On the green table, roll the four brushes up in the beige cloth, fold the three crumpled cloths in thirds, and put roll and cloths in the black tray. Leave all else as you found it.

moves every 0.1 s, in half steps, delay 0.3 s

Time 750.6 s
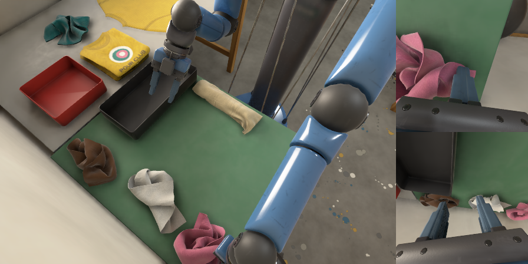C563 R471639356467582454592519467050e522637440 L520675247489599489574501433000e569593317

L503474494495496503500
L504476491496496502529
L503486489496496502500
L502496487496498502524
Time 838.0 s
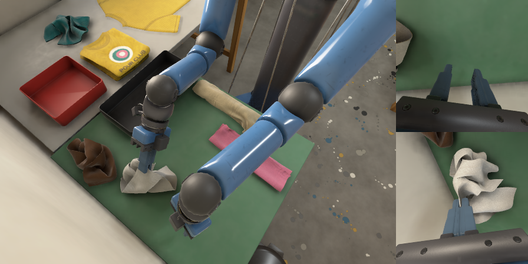C563 R462654303474575439556563554003e508636408 L491662269483598488557500418037e559609332

R501450502e499458498 L501448502e499458498
R500448500e498458496 L501446502e499458498
R500454500e499458498 L501456502e500458500
R500456500e500458500 L500458500e500458500
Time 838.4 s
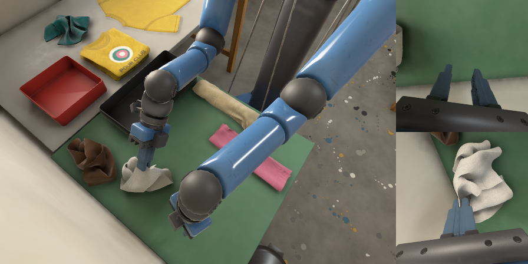C563 R462648303474575439556563554003e508631408 L491656269483598488557500417037e559604331

R500458500e500460500 L502458499e499458498
R501460502e500460500 L502460499e499458498
R501460502e501460502 L500460500e500458500
R500460500e500460500 L501458502e500458500
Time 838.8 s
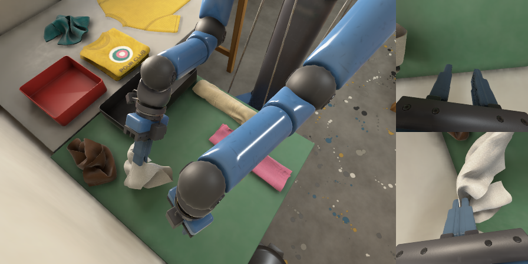C563 R462638303474575439556563554003e508621408 L491645269483598488557500418037e559595331

R500460500e500460500 L501460502e500458500
R500460500e500460500 L500462500e500458500
R501466502e501460502 L500466500e500458500
R503478501e502468504 L501478502e500468500
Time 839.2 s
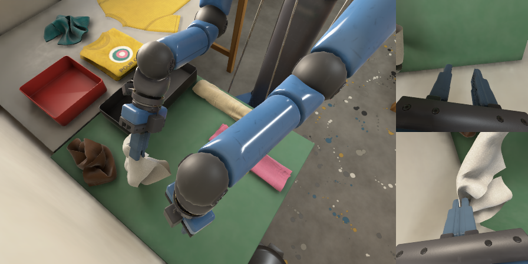C563 R462629303474575439556563554003e508612408 L491636269483598488557500417037e559586331

L501492502
hold
hold
hold
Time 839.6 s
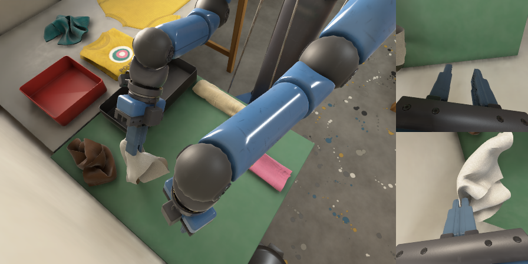C563 R462622303474575439556563554003e508604408 L491629269483598488557500418037e559577331

hold
hold
hold
hold
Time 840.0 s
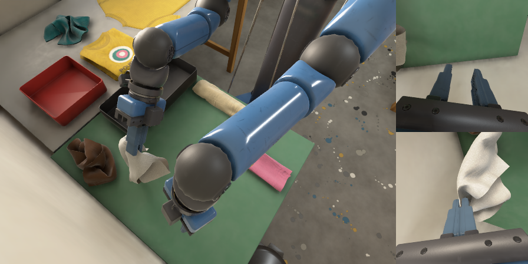C563 R463622303474575439556563554003e509604408 L491629269483598488557500417037e559577332

hold
hold
hold
R503490505 L514498501502506504500
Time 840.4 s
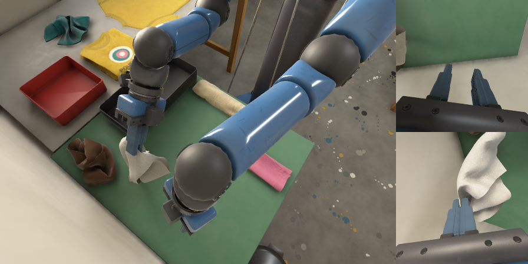C563 R463622303474575439556563554003e509604408 L491629269483598488557500418037e559577332

R507480510503500501500 L529498503502514508500
R514472513504500503500 L540502503501522511500
R518468513504498503500 L548502504503526514503
R520466516504498503500 L552500508502528517500
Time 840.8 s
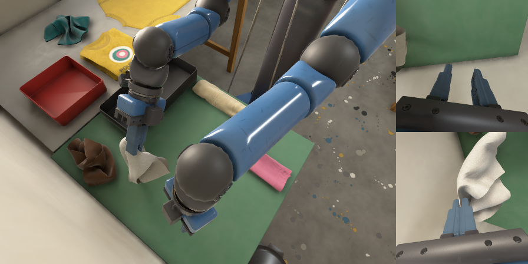C563 R463621304474575439556563554003e509604408 L492629269482598489555501416037e561578332

R519464519504500503500 L553500510501530518500
R519464519505500502500 L550502512501530518500
R519464519 L544502515501528518503
R519468519503500501500 L537502518499528519500
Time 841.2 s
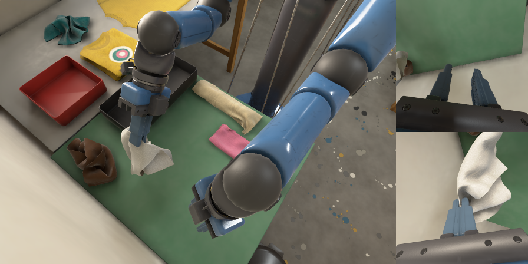C563 R466614307474576441554562556003e510604408 L502629270470595494538507408037e571588334

R519472519504500503500 L532504521499526519500
R521472518 L525504525500526521500
R523474517504500500500 L522504529500526521500
R524476519504500500500 L522508531501526522500
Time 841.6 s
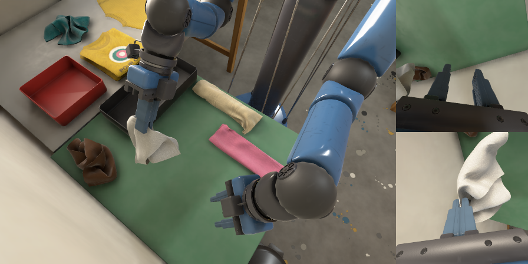C563 R470607311473577443554561558003e511604408 L512630274456590502515510402040e582595337

R524474519503500501500 L523510531502528524503
R527474520503500501500 L523510531500528525500
R527476520503498501500 L524512532500526525500
R526476518503500501500 L523512533500526525500
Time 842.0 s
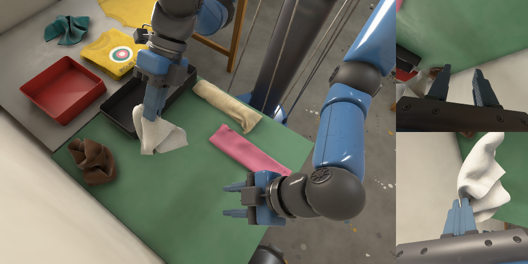C563 R475601315472579445553560559003e512604407 L518631280444582512494511401040e589600341

R526478518503500501500 L522512531498524526500
R526480518503500501500 L520512528498522526500
R523482517503500501500 L521510525498520526500
R519484515503500501500 L517510523499518523500
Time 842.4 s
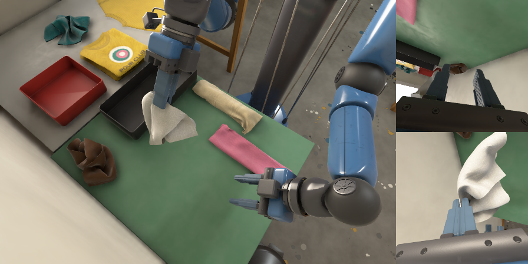C563 R481596319471579446553560560003e514604407 L523634287433570525472507404043e595604344

R516486512 L513510520499514519500
R514490508 L511508517499512514500
R511492508 L509506513500508512500
L506502506499504507500
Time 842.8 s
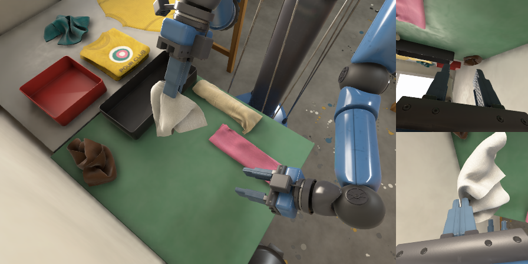C563 R487591323471580448552559562003e516604406 L527637293425555536455497411043e600606347

R501498502502498499500 L501500502
hold
R500500500
hold
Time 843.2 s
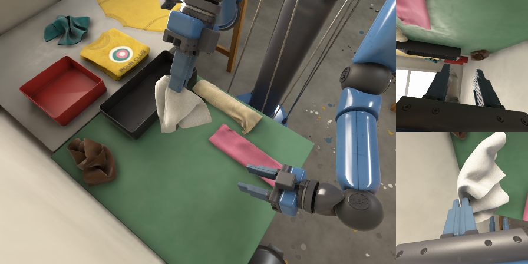C563 R489590325471580448552559562003e517604406 L529638295423549540451493413043e600606347

hold
hold
hold
hold
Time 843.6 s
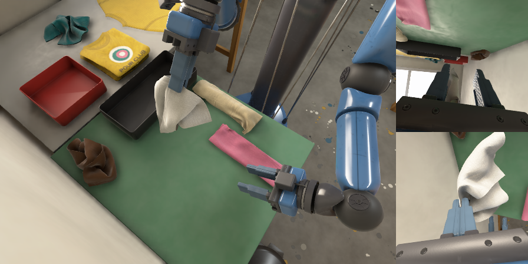C563 R488590324472581448552558562003e516604405 L529638295423549540451493413043e600606347

hold
hold
hold
hold
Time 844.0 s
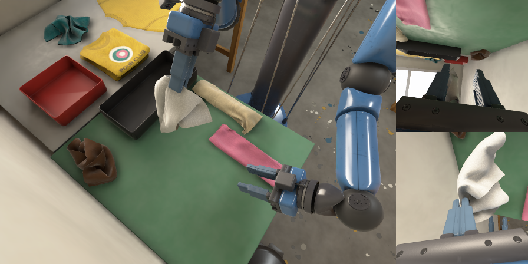C563 R489590325472581448552558562003e516604405 L529638295423549540451493413043e600606347

hold
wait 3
R498500501499504498500 L500496500504498500500
R498500501497510495500 L498494501510494497500
R499500503495512491500 L496492502514492497500
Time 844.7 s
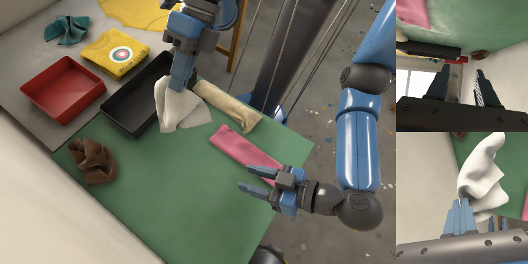C563 R489590325472581448552558562003e516604405 L529638295423550540451493413043e600606347

R499500503493512490500 L496490505517492498500
R497502504492514489500 L496488502519490497500
R497502504492516486500 L496488502522488495500
R496500502492518486500 L495488503524488494500
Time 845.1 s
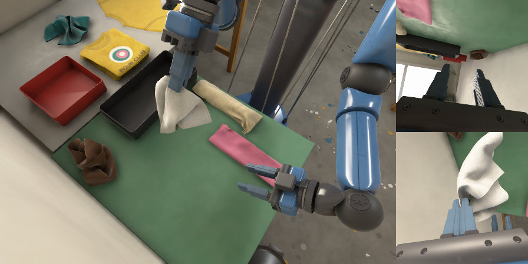C563 R488590325472581448559557557003e516604406 L528636295422547540455502411043e600606347

R496502502491518484500 L495486503524488494500
R497502504491520484500 L495486503527488495500
R496502505490520482500 L493484504529488495500
R496502505491522480500 L493484504528488494500
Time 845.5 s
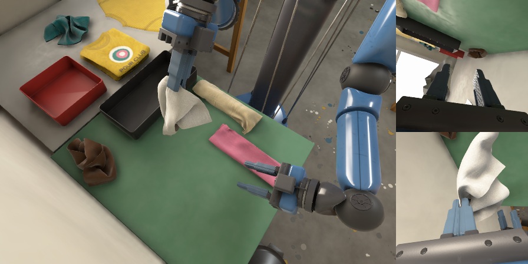C563 R487591325474580446573553543003e516605407 L527633296420544541465521409043e600606347

R496502505491522480500 L493484504530486493500
R497502504490522482500 L493482504533486493500
R496502505489524481500 L495482503533488493500
R495502503491524480500 L495482503533488493500
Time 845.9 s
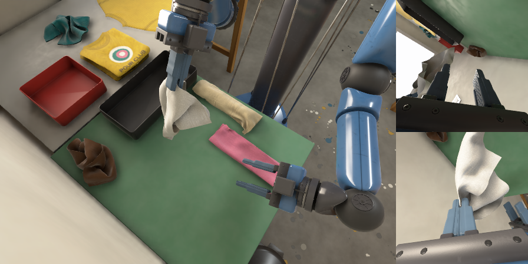C563 R487592326476580445584545529003e515605408 L526631296418539542474540412043e600606347

R495502503491524480500 L493482504533488493500
R496502502490524478500 L493484504532488492500
R496504505490522478500 L492484502532490492500
R496504505491522480500 L493482504533490493500
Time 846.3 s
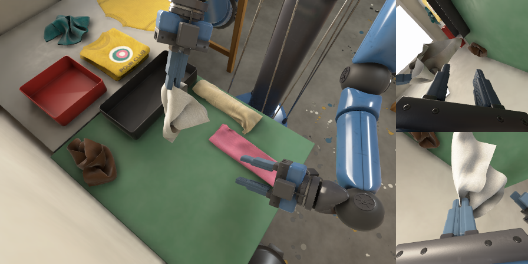C563 R486592327478580444594533510003e514606410 L525627297416532543485562423043e600606347

R496502505491522480500 L493482504533490493500
R497500504491522480500 L493484504533492493500
R497502504494522481497 L493484504532492492500
R496502502494520481500 L495484503530492493500
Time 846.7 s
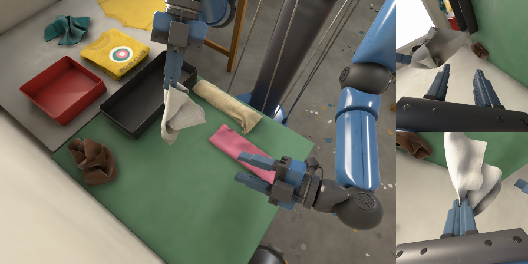C563 R485593327481579442598518491003e514606412 L523623298414526543495580441043e600606347

R496502502493518483500 L495486503528494494500
R496502505494518485505 L495486503527494495500
R497502504494518485500 L495486503525494496500
R497500504494516485500 L496488502522496495500
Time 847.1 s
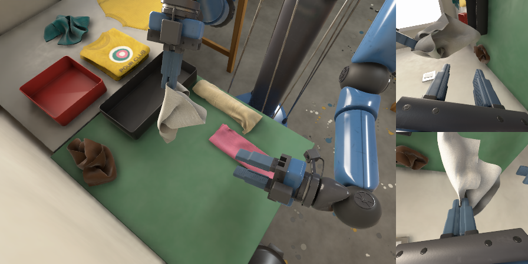C563 R484594328483578440597502475003e513607413 L521620298413521544503592462043e600606348

R497500504495514487500 L496490502520496496500
R496502502496512489500 L496490502519496497500
R498502501497510490500 L496492502514498497500
R501500502498508492500 L498494501511498496500
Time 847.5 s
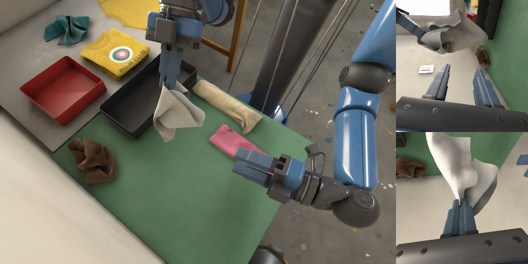C563 R483594329484578439592490463003e513607415 L520617299412517544508598479043e600606348

R501500502499506494500 L498496501510498497500
R498500501498502496500
L500498500
R500498500
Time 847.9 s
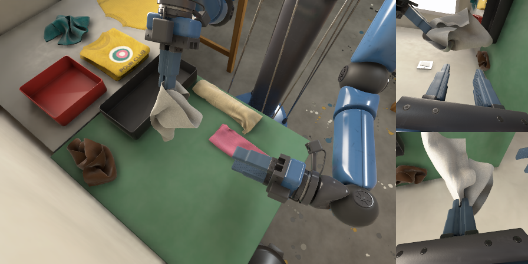C563 R483594329485577439588483456003e513607415 L520616299411514544511599491043e600606348

hold
hold
hold
hold
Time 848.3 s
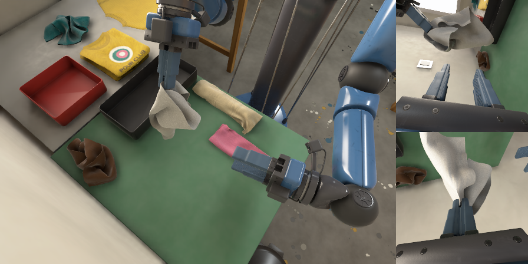C563 R483594329486577438588481456003e512607416 L520615299411514544512599492043e600606348

hold
hold
hold
hold
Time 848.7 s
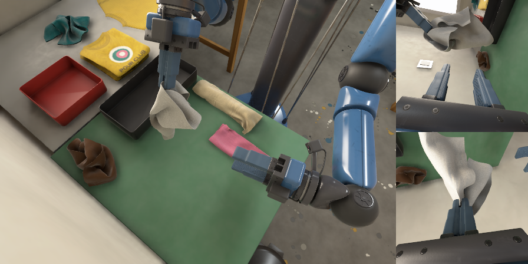C563 R483594329485577438588482456003e512607415 L520615299411514544511599492043e600606348

hold
hold
hold
hold
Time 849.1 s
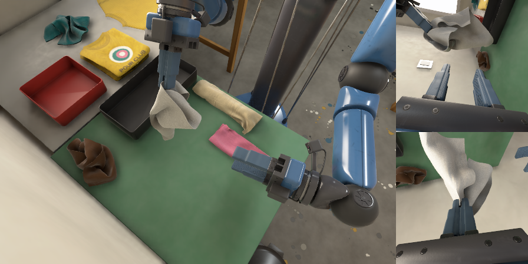C563 R483594329485577438588482456003e512607415 L520615299411514544511599492043e600606348

hold
hold
hold
L496498509498496505500
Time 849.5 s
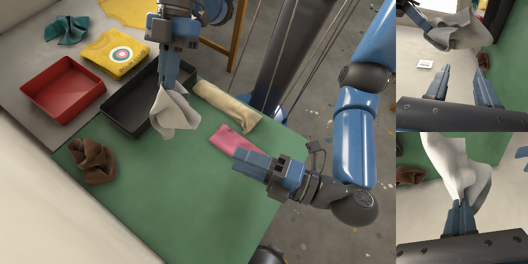C563 R483594329485577438588482456003e512607415 L520615299411514544511599492043e600606348

L490498519494490510500
L487496526492486514500
L483494532491482516500
L482492537489480517500
L480492538486476517500
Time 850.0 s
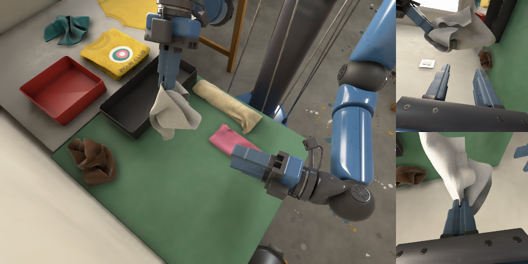C563 R483594329485577438588482456003e512607415 L518615301409511540508599490043e601608352

L478492539486474517500
L477494542486474517500
L478494544488474516500
L480492543490472515497
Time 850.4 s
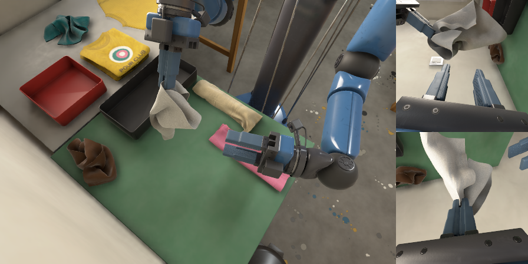C563 R483594329485577438588482456003e512607415 L514614309403502523497598480043e606613370

L481492540489474513500
L482494537490474510500
L483494532492476507500
L486496528493480504500
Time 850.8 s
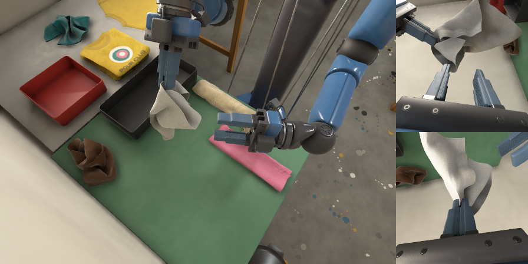C563 R483594329485577438588482456003e512607415 L509612318400493505492595471043e612614381

L489496522495486503500
L492496514497490504500
L497498506
L499500503500498500500
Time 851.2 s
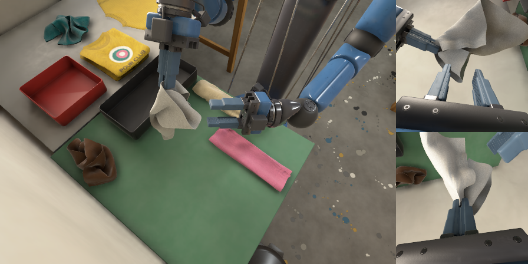C563 R483594329485577438588482456003e512607415 L505611325402487488492593463040e619613389

hold
hold
L488498500
L477498496500500500503
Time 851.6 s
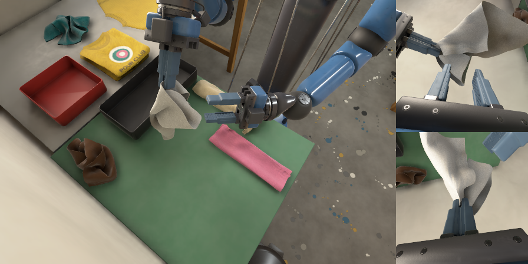C563 R483594329485577438588482456003e512607415 L504611327402486484493592462040e621613390

L473498496
L475498496
L475498496
L473498496
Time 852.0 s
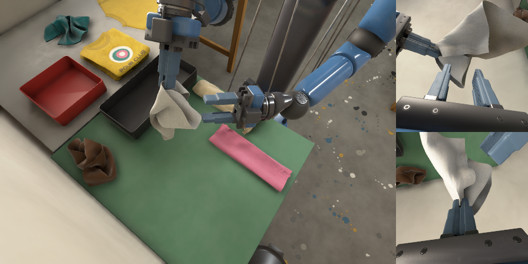C563 R483594329485577438588482456003e512607415 L502611327402486483493592462040e620613388

L475498496
L477498496
L486498499
hold
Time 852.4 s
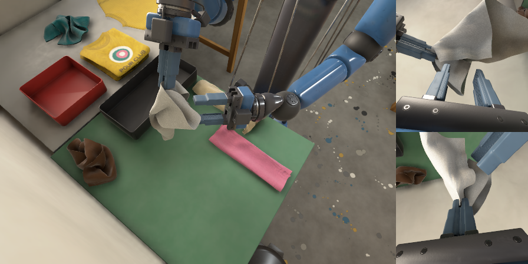C563 R483594329485577438588482456003e512607415 L496610326402486483493592462043e616613385

hold
L500500500500500500494
L500500500
hold
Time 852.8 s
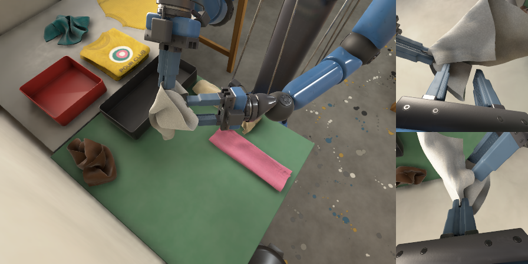C563 R483594329485577438588482456003e512607415 L493610325402486483493592462043e614614383

hold
L500498500500500500497
hold
hold
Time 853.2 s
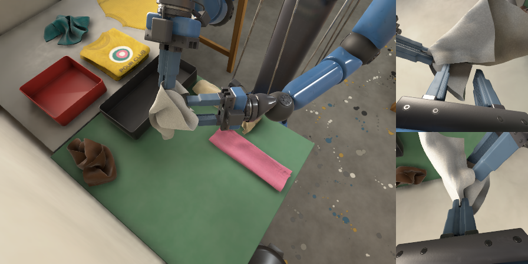C563 R483594329485577438588482456003e512607415 L493610325402486483493592462038e614614383

L501500502500500500494
hold
L500500500500500500497
L500498500500500500494
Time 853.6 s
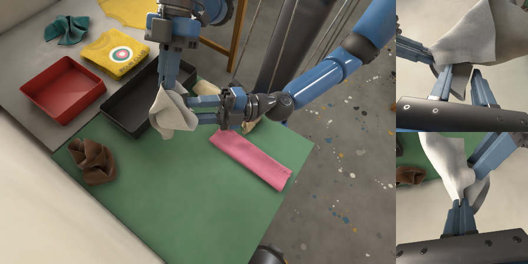C563 R483594329485577438588482456003e512607415 L493610325402486483493592462035e614614383

L500498500500500500494
L501500502500500500494
hold
hold
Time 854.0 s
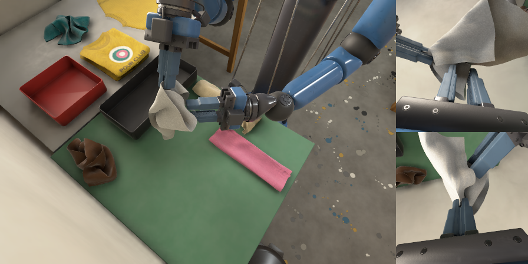C563 R483594329485577438588482456003e512607415 L493610325402486483493592462023e614614383

L500498500500500500494
hold
L500498500500500500497
hold
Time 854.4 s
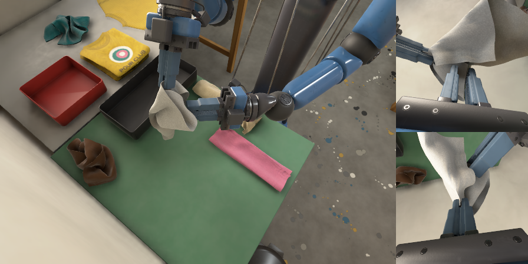C563 R483594329485577438588482456003e512607415 L493610325402486483493592462017e614614383

L500500500500500500504
L500500500500500500497
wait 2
L500498500500500500504
L500498500500500500504
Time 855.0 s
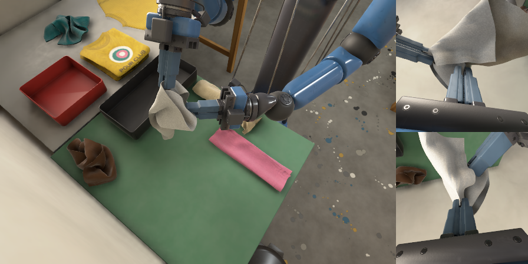C563 R483594329485577438588482456003e512607415 L493610325402486483493592462006e614614383

L500500500500500500497
hold
hold
hold
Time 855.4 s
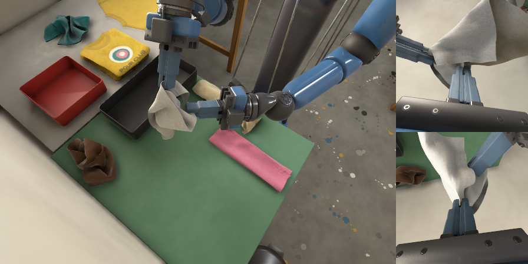C563 R483594329485577438588482456003e512607415 L493610325402486483493592462002e614614383

hold
hold
hold
L501498502500500500504
